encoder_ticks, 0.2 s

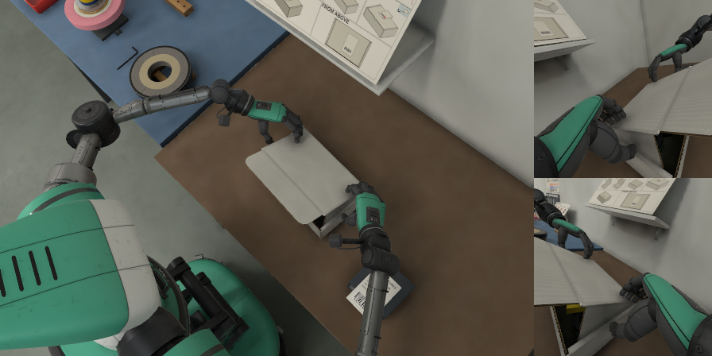R joints 63 57 -60 96 102 -37 -8, 578 -132 108, 2 51 -86, 81 49 31, 52, tips 15 13 125, 21 80 126, 4 80 124, -13 81 122, -28 83 110. L joints 69 52 -65 89 111 -41 -19, 584 113 110, -5 -50 -86, -75 59 -30, 53, tips 15 -13 124, 21 -80 125, 4 -81 125, -13 -81 122, -28 -82 110. Torso joints 220. Base. Camera 274 -328 1183, 17 34 -92, 74 -67 -11
2762,2695,1368,3137,3207,1632,1954,52,15,13,125,21,80,126,4,80,124,-13,81,122,-28,83,110,2830,2640,1313,3057,3314,1577,1830,53,15,-13,124,21,-80,125,4,-81,125,-13,-81,122,-28,-82,110,220,0,0,2048

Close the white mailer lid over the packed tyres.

2836,2670,1307,3122,3124,1562,2019,51,15,13,125,21,80,126,4,79,124,-13,81,122,-27,83,110,2894,2625,1257,3059,3212,1534,1915,53,16,-13,125,21,-81,125,4,-81,125,-13,-81,122,-28,-83,110,221,0,0,2048
